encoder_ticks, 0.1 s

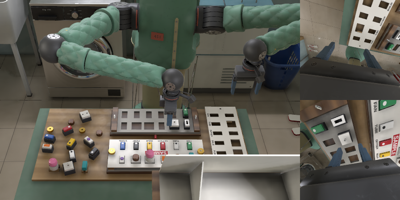R joints 105 27 -97 108 -78 86 -10, 686 35 92, 0 0 -100, 100 -1 0, 50. L joints 138 65 -123 124 112 -90 58, 592 343 181, 0 0 -100, 7 -100 0, 90. Torso joints 517. Base. Camera 1801 -2 1232, -73 -3 -68, -6 100 2
3246,2352,944,3277,1166,3023,1939,50,3620,2787,652,3460,3320,1028,2704,90,517,0,0,2048

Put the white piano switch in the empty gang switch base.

3252,2404,931,3271,1167,3028,1994,50,3619,2787,652,3460,3320,1028,2704,90,517,0,0,2048
